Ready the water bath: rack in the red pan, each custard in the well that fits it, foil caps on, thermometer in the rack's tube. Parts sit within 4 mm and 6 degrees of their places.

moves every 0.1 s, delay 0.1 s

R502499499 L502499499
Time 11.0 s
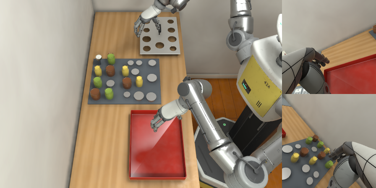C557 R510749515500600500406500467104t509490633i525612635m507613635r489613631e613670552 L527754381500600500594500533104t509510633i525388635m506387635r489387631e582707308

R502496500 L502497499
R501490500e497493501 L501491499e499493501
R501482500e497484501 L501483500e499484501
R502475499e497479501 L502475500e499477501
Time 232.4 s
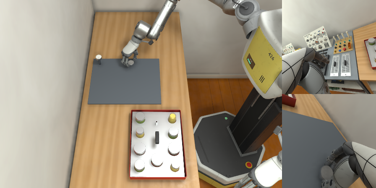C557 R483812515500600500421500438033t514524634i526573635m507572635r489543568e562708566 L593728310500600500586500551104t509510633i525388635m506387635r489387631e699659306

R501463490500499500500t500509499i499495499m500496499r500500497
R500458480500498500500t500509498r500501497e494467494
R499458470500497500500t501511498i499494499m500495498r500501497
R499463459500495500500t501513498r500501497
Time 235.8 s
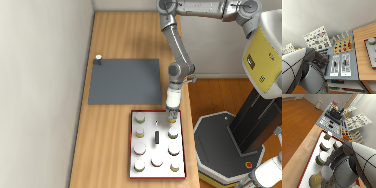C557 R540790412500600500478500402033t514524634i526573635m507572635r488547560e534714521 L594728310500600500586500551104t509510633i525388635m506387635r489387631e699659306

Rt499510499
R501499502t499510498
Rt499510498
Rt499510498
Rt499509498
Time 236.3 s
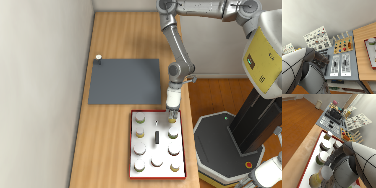C557 R541790412500600500478500402033t514524634i526573635m507572635r488547560e534714521 L594728310500600500586500551104t509510633i525388635m506387635r489387631e699659306

R500502502t499509498
R499508502t499510498
R500512502t499510498
R500512502t499510498
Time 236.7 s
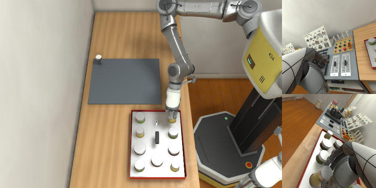C557 R540792412500600500478500402033t514524634i526573635m507572635r488547560e534715521 L594728310500600500586500551104t509510633i525388635m506387635r489387631e699659306

R500509502t498510498
R501507501t498509498
R501506501t498509498
R500506501t498510498e500503497
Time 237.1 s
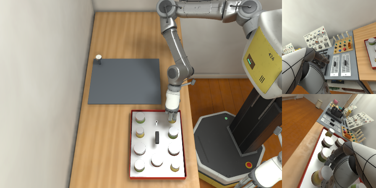C557 R540796412500600500478500402033t514524634i526573635m507572635r488547560e534718521 L594728310500600500586500551104t509510633i525388635m506387635r489387631e699659306

R500507501t498510498e500503497
R500506501t498510498
R501505501t498510498
Rt498510498
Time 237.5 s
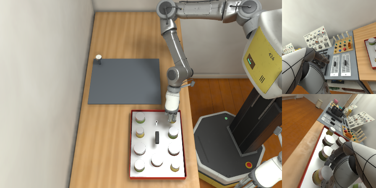C557 R540799412500600500478500402033t514524634i526573635m507572635r488547560e535720521 L594728310500600500586500551104t509510633i525388635m506387635r489387631e699659306

Rt498510498
Rt498511498i499494499m500495498
Rt498510498i499495499m500496498
Rt499505499i500497499m500498499
R500499502t500501500i500501500m500500501
Rt500499500m500501500
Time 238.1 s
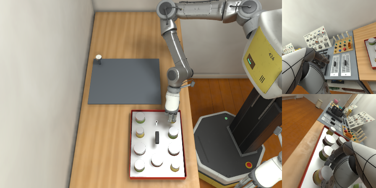C557 R540799412500600500478500402034t514523634i526573635m507572635r488547560e535721521 L594728310500600500586500551104t509510633i525388635m506387635r489387631e699659306

R501499501i500501500m500501500
Rt500499500i500501500m500501500
R501499501t500499500i500501500m500501500
Rt499495500i500505500m500505500
Rt499493500i500509500m500510500r500498505
